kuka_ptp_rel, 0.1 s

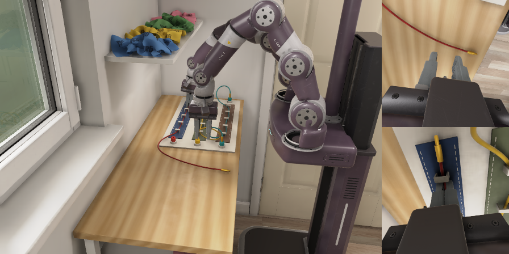R joints 23 38 30 70 5 35 64, 521 -369 25, 14 0 -99, -99 2 -14, 5. L joints -11 20 4 120 0 35 -80, 392 126 129, 0 0 -100, -100 1 0, 30. Torso joints 650. Base. Camera 271 1200 713, 13 -88 -46, -99 -15 0

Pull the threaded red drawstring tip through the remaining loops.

R: GRIP(24.4)
L: PTP_REL {A1 -0.04, A2 0.00, A3 0.00, A4 0.00, A5 -0.02, A6 0.01, A7 0.06}
